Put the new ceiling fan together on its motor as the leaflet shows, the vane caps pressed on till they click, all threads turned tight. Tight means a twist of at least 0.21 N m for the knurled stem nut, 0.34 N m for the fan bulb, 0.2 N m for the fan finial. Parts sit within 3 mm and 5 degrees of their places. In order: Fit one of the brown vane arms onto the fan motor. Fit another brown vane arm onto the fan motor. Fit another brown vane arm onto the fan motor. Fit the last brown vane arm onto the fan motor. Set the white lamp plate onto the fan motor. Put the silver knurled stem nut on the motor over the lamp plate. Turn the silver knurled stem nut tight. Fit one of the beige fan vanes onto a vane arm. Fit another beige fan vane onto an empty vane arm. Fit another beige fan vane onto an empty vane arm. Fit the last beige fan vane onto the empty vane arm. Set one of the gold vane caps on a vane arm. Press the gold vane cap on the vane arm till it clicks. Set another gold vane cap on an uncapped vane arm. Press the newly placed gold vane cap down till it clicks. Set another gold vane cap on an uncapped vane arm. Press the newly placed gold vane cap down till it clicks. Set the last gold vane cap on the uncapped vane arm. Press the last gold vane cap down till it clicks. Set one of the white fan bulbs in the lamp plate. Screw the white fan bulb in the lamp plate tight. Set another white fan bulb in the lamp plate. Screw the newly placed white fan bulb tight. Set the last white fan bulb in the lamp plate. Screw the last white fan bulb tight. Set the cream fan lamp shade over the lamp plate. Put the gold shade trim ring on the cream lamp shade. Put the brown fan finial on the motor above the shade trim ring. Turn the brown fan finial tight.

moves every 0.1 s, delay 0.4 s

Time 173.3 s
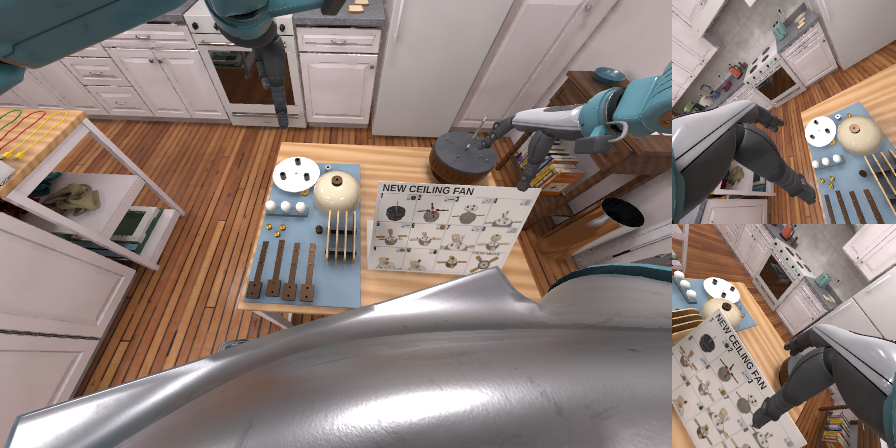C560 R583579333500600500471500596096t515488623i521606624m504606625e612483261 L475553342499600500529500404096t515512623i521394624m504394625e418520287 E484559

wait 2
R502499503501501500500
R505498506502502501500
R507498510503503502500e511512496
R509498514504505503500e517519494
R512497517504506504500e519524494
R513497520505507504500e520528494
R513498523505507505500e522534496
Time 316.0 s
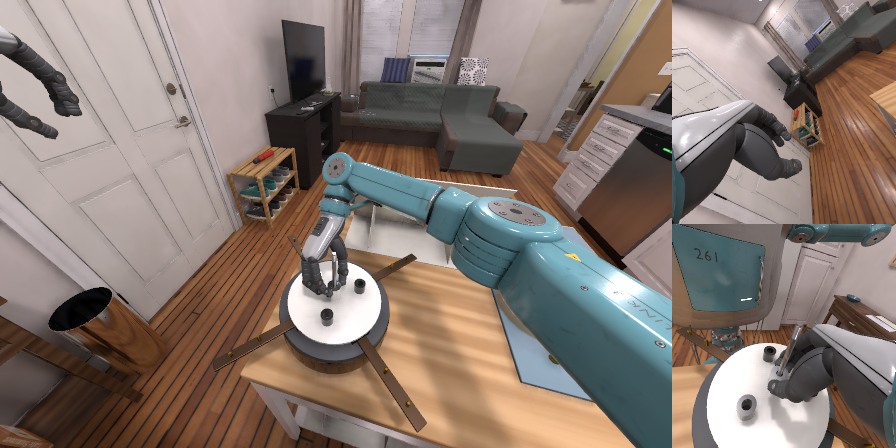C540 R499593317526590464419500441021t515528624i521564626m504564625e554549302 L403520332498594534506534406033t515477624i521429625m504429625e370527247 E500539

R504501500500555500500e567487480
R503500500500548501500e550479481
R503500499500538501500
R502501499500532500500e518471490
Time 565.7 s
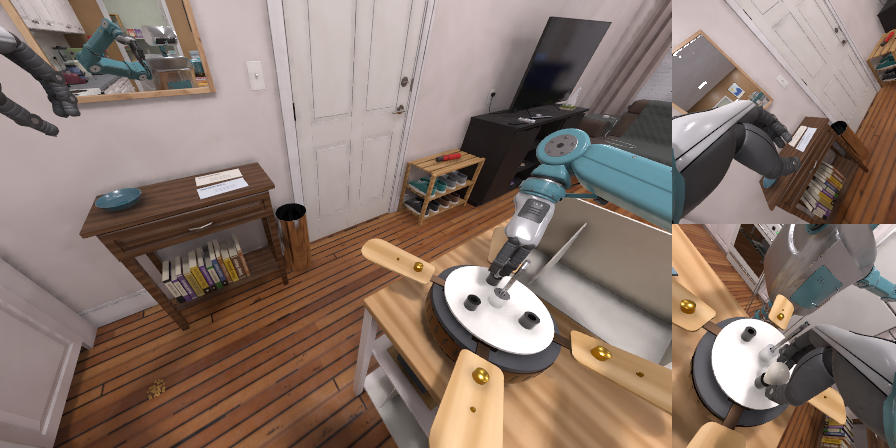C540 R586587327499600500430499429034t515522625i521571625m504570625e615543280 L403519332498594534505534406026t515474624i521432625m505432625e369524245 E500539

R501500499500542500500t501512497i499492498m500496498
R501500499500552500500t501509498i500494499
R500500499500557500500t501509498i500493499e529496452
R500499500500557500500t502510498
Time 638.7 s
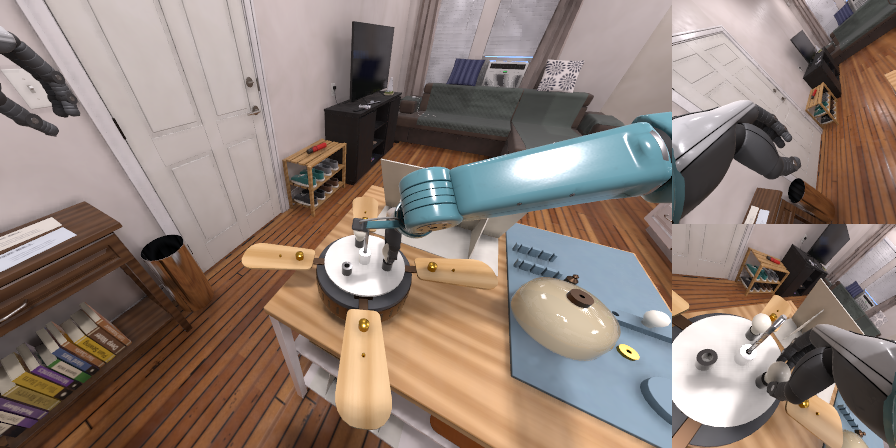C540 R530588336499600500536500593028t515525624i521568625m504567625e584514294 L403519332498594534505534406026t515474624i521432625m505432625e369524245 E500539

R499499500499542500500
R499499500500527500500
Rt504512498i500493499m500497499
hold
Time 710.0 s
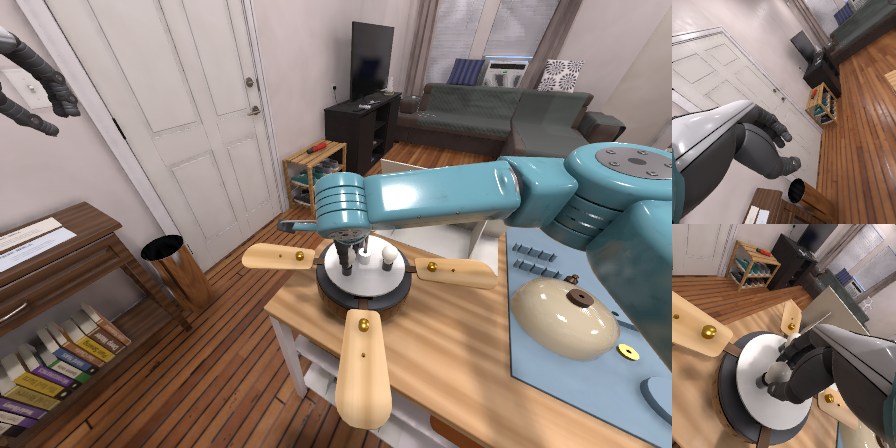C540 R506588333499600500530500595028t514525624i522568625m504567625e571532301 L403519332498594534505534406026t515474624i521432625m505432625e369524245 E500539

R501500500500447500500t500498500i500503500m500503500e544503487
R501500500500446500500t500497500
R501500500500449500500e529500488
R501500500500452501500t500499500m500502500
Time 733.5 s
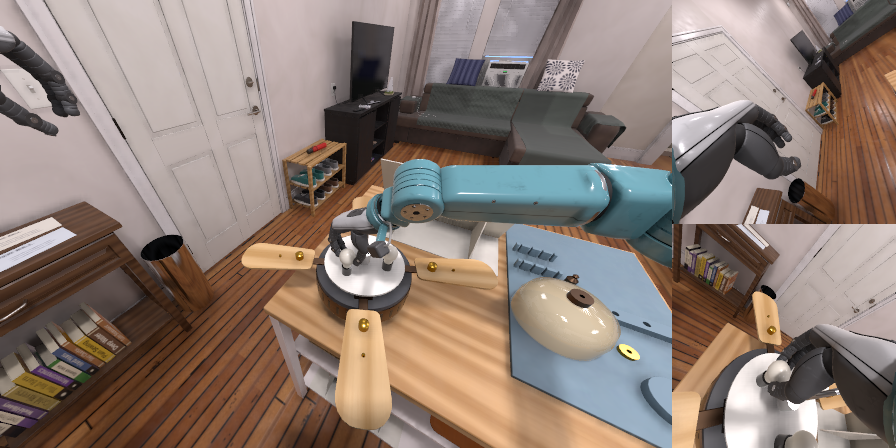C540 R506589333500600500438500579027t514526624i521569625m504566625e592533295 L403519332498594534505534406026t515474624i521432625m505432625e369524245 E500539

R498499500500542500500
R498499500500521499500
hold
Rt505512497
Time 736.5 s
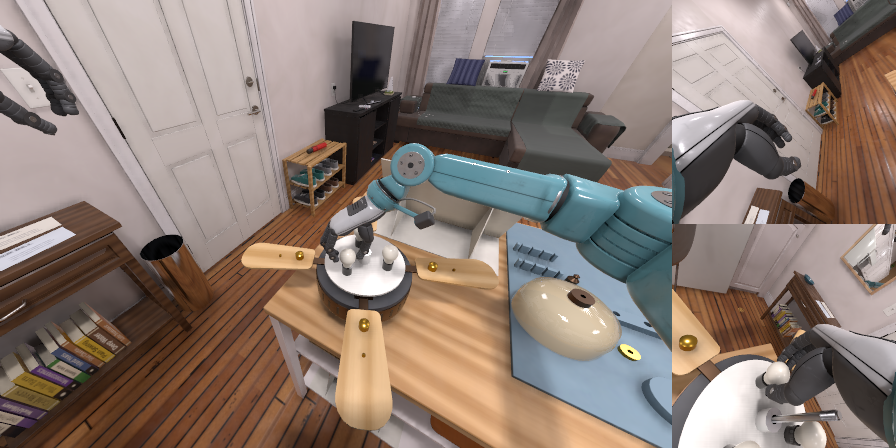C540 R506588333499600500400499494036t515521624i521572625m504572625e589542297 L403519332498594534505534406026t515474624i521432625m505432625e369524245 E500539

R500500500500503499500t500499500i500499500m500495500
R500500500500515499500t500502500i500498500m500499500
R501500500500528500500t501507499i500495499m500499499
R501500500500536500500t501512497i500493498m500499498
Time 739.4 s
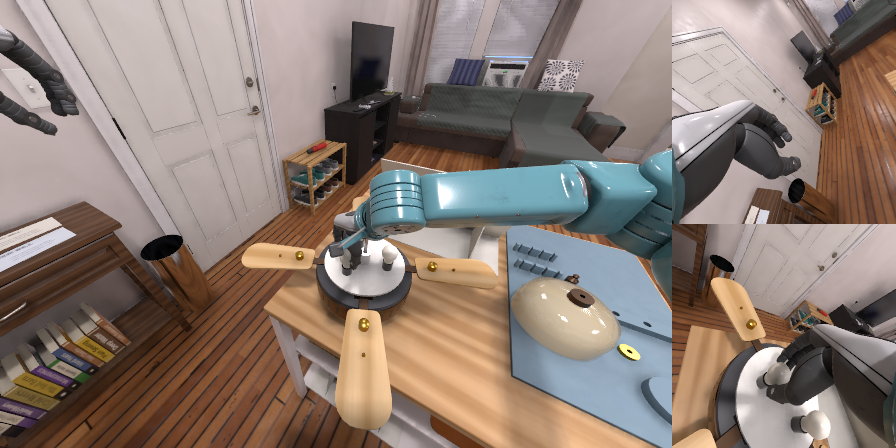C540 R506589333500600500446500584036t513520625i521572626m504570625e592532295 L403519332498594534505534406026t515474624i521432625m505432625e369524245 E500539

R500500501500457500500
R500500500500462500500
R499500499500478501500
hold
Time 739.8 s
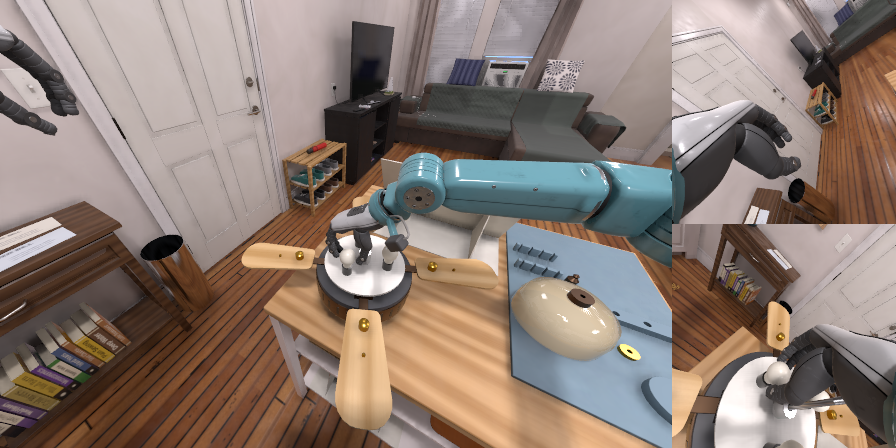C540 R506588333500600500410500543037t514520625i521573626m504572626e594534295 L403519332498594534505534406026t515474624i521432625m505432625e369524245 E500539

hold
hold
Rt500505500i500495500m500495500
Rt500506500i500494500
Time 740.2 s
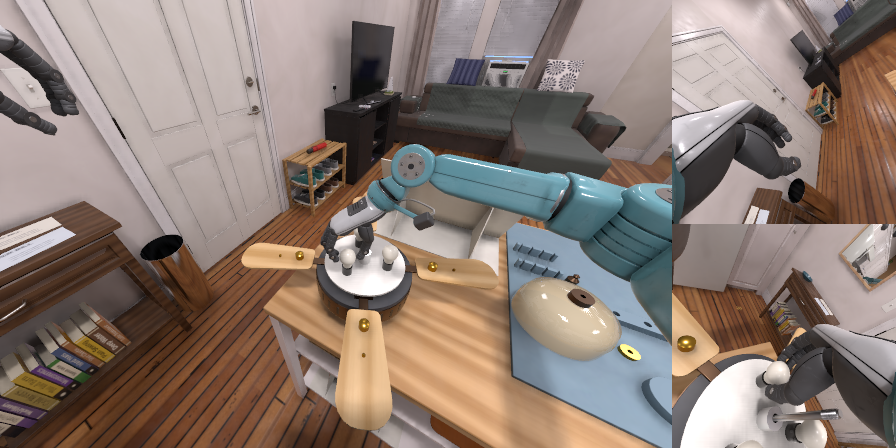C540 R506588333499600500400499494037t515520625i521573626m504573626e589542297 L403519332498594534505534406026t515474624i521432625m505432625e370524245 E500539

Ri500494500m500494500
R500500500500502500500t500500499i500499500m500494500
R500500500500513500500m500494500
R501501500500526500500t500503499i500496499m500499499
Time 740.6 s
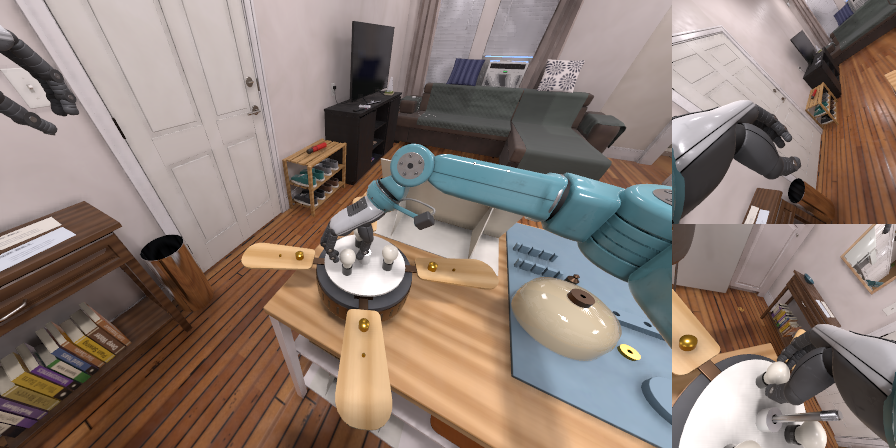C540 R506588333499600500400499494032t515523625i521570626m504569626e589542297 L403519332498594534505534406026t515474624i521432625m505432625e369524245 E500539

R501500500500535500500t501511498i500492498m501499498
R500500500500539500500t502518497i499487497m501496498
R500499500500541500500t503521495i499485496m501493498
R499499499500543500500e498489500
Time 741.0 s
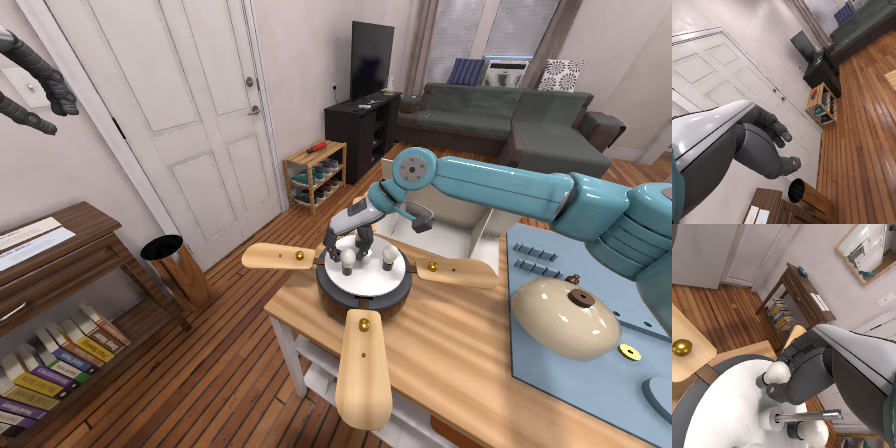C540 R506588333499600500400499507030t515523624i521569626m504565626e591541297 L403519332498594534505534406026t515474624i521432625m505432625e370524245 E500539

R499499500500545501500
R499499500500549501500
R498499500500552500500
R498499500500547500500e464493512
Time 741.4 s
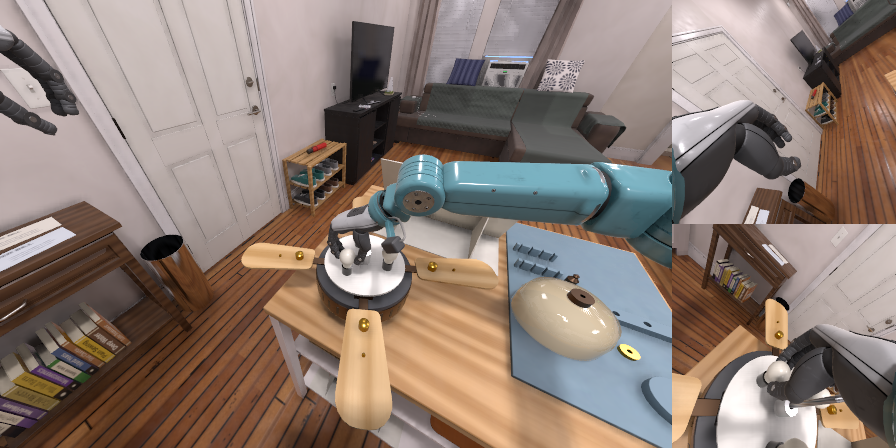C540 R506589333501600500425500566026t514526624i522568626m504565625e594533295 L403519332498594534505534406026t515474624i521432625m505432625e369524245 E500539

R498499500500539501500
R499499500500534500500
R499499501500532500500
R498499501500522500500
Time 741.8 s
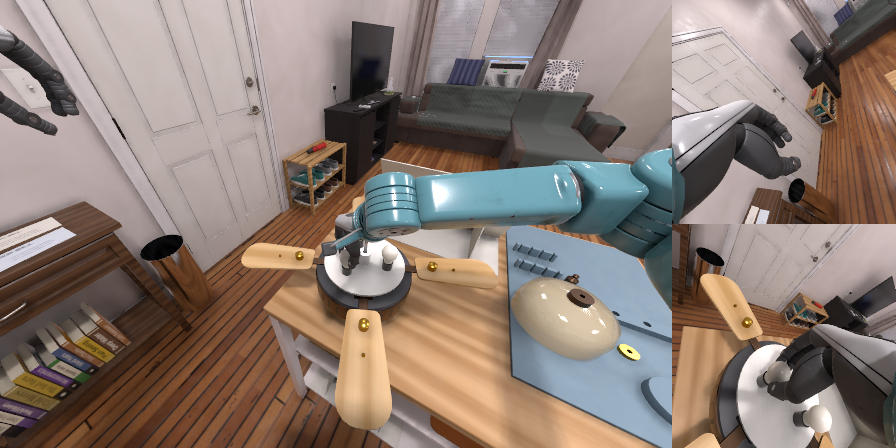C540 R506589333500600500486500599026t513525624i522567626m504565625e583531299 L403519332498594534505534406026t515474624i521432625m505432625e369524245 E500539

R498498500500510500500t505520494m500494497
hold
hold
R500500500
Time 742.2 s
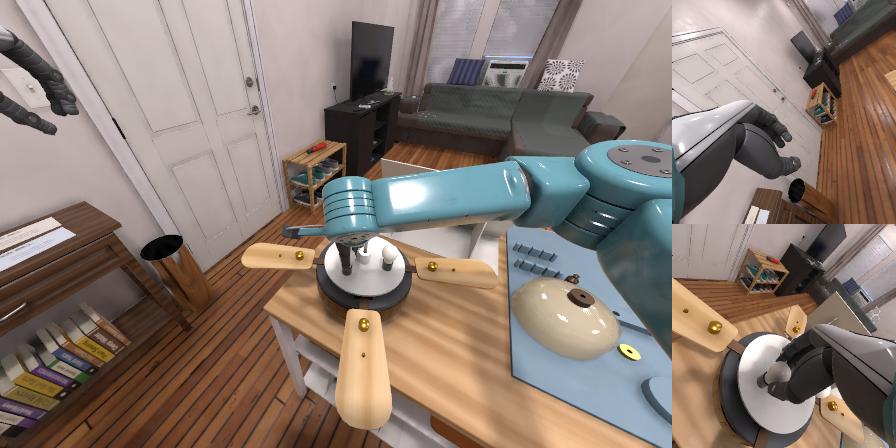C540 R506589333499600501528500596026t513525624i522567626m504565625e572531301 L403519332498594534505534406026t515474624i521432625m505432625e370524245 E500539

Rt507520495
hold
hold
Rt505519495i499487496m500495498
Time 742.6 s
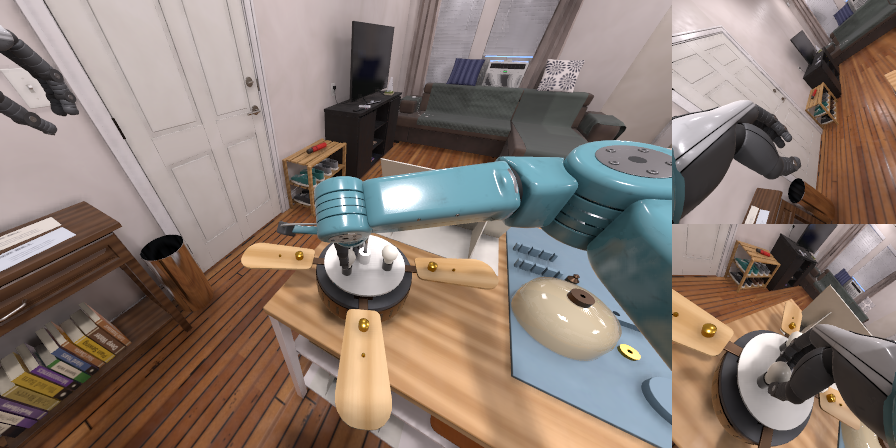C540 R506589332499600501530499595026t513525624i522567626m504565625e571532301 L403519332498594534505534406026t515474624i521432625m505432625e369524245 E500539

R498499500t502509498i499494498m500498499
R498498501t499500500i500501500m500501500
Rt500499500
R498498501499498500500t500499500i500502500m500502500
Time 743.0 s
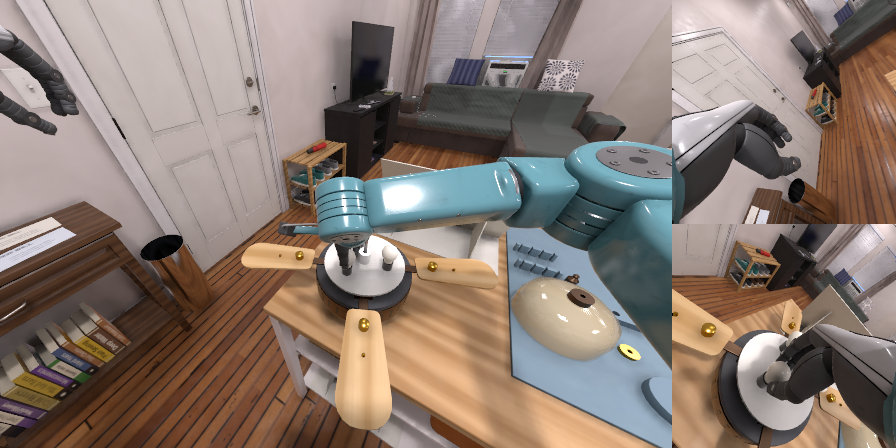C540 R506589333499600501530499595026t515525624i522567626m504565625e572532301 L403519332498594534505534406026t515474624i521432625m505432625e369524245 E500539

R499499500499487500500t501499500i500502500m500502500
R500500500500474500500t501498500i500503500m500503500
R501501499500462500500t501497500i500503500m500503500e534500492
R501501499500454500500
R501500500500451500500t500499500i500502500m500502500
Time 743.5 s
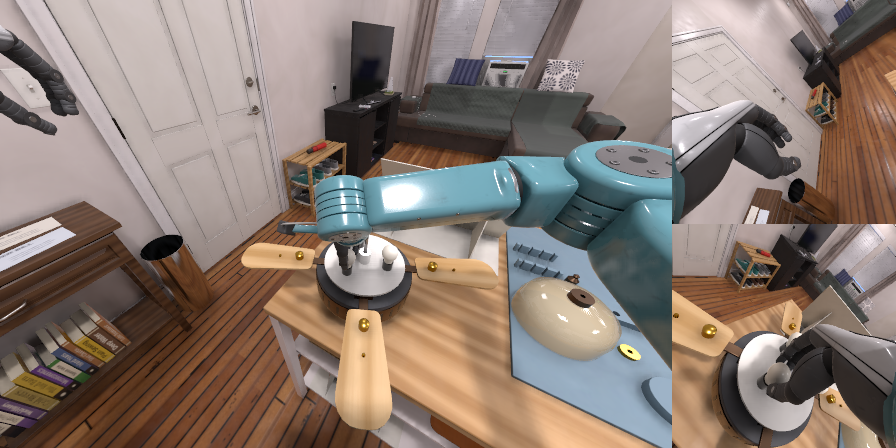C540 R506588333499600500527500596031t514522625i521569626m504568625e573531301 L403519332498594534505534406026t515474624i521432625m505432625e370524245 E500539

R501500500500453500500t500501500i500501500m500502500
R501500501500460500500e522504491
R500500501500470501500
R500499501500484501500
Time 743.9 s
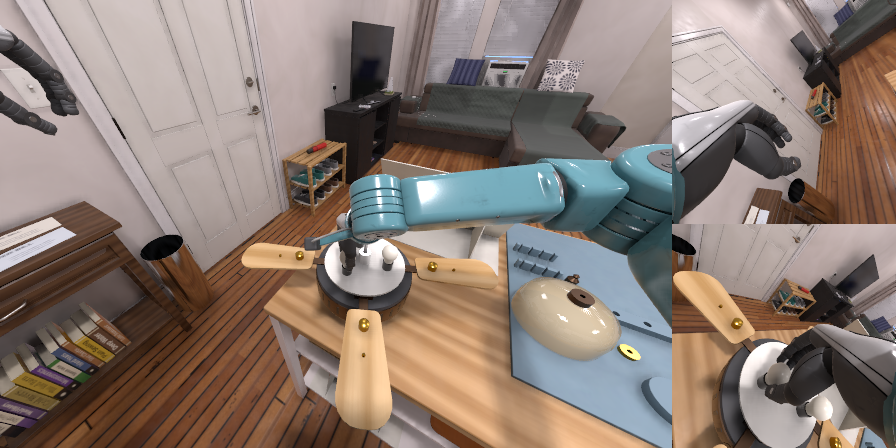C540 R506589333500600500479500598036t515520625i521572626m504570625e584532298 L403519332498594534505534406026t515474624i521432625m505432625e369524245 E500539

hold
R500500500500499500500
hold
hold
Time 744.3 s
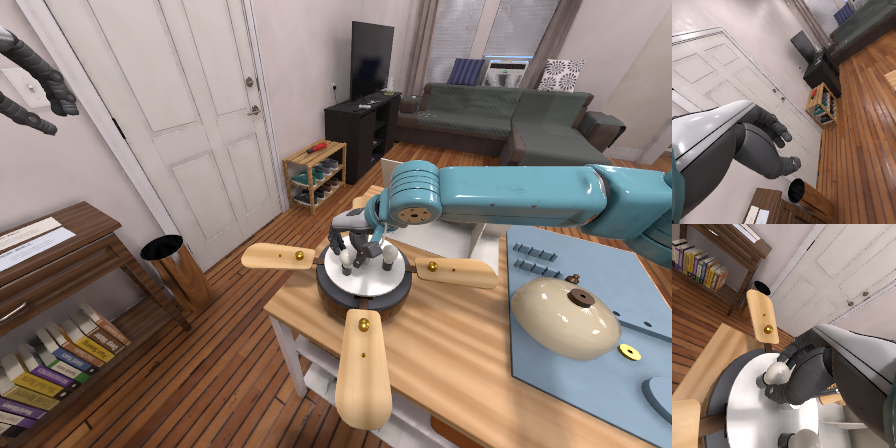C540 R506588333499600500426499568037t515521625i521573626m504572625e594534295 L403519332498594534505534406026t515474624i521432625m505432625e369524245 E500539

Rt500504500i500496500m501497500
R500501499t500506500i500494500m501495500
Ri500494500
Rt500500499i500494500m500495500
Ri500499499m500495500
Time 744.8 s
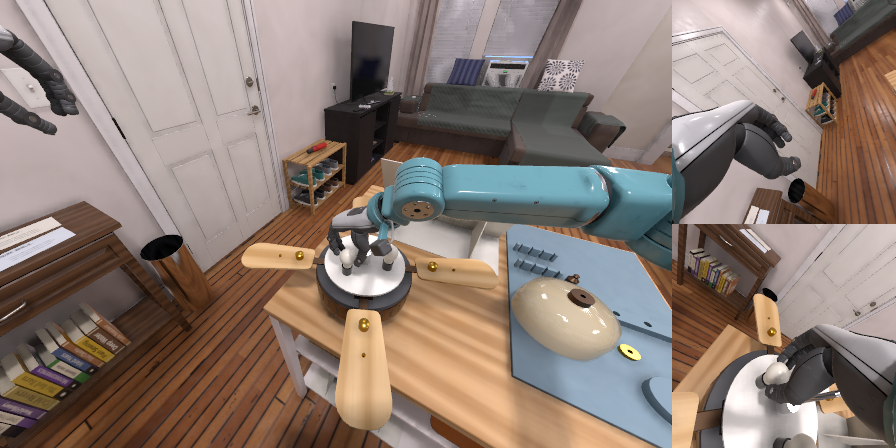C540 R506588333499600500425499566036t515521625i521572626m504572625e594534295 L403519332498594534505534406026t515474624i521432625m505432625e369524245 E500539

Rm500495500
R500500500500501499500t501510498i499492498m500499499
Rt503527493i499481495m500494497
Rt503534489i499477493m500491496
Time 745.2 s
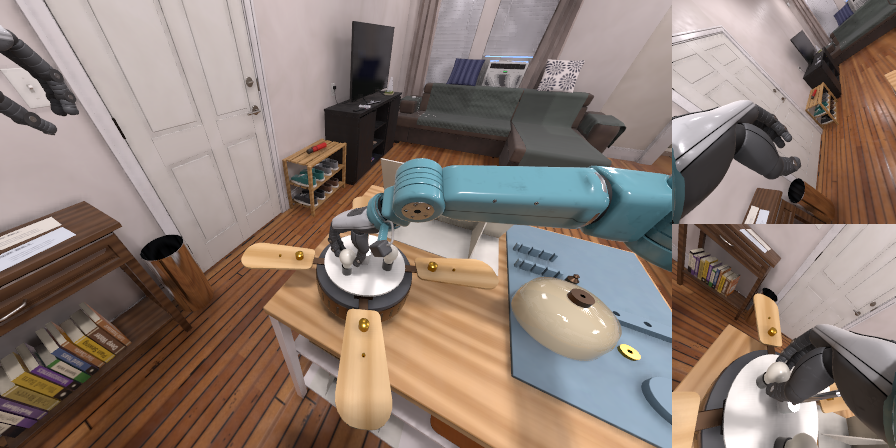C540 R506589333499600500425499566030t515522624i522568626m504566626e594534294 L403519332498594534505534406026t515474624i521432625m505432625e370524245 E500539

Rm500491496
Rt504533488i498477492m500490496
R500499500500501500500i498476491
R500499500500507501500t504534487
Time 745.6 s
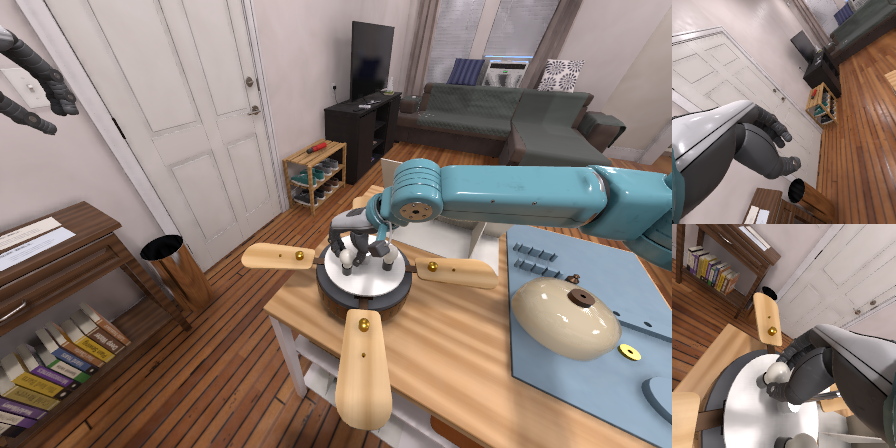C540 R506589333500600500426500567026t515525624i522567626m504565625e594534295 L403519332498594534505534406026t515474624i521432625m505432625e369524245 E500539

R500499500500514500500i498475491m501490496
R499499500500518500500t505535486e492493503
R499498500500518500500t506536485i497474490m501489495
R500498500500516500500
R500499500500514500500t506539483i500472488m501488495
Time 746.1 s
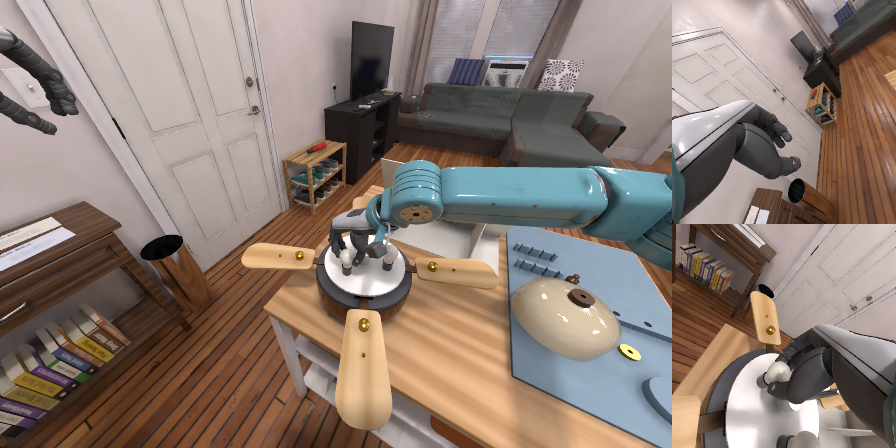C540 R506589333499600500433500574025t514526624i523566626m504565625e593534295 L403519332498594534505534406026t515474624i521432625m505432625e369524245 E500539

R500498500500512500500
R499498500500512500500
R498498500500512500500t507542480i494471487m500487494
R498498500500511500500
